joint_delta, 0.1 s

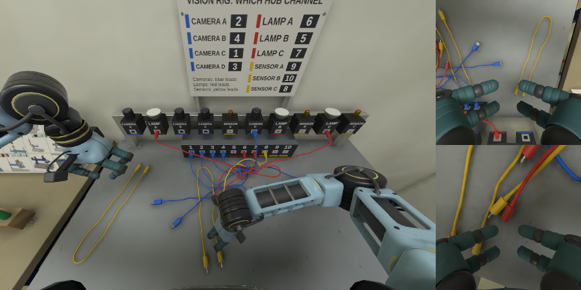R joints 63 27 -95 130 -120 93 -22, 252 -36 20, 0 -1 -100, 58 -82 1, 25, tips 19 -21 109, 19 21 109, -19 21 109, -19 -21 109. L joints 86 80 -66 131 -77 106 142, 345 288 236, -1 0 -100, 0 100 0, 25, tips 19 21 109, 19 -21 109, -19 -21 109, -19 21 109. Torso joints 735. Base. Head 0 47. Camera 132 2 575, 68 0 -73, 0 -100 0

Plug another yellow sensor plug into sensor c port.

R483502475479468474490499t500500500i500500500m500500500r500500500 L500500500500500500500501t500500500i500500500m500500500r500500499 B500500500
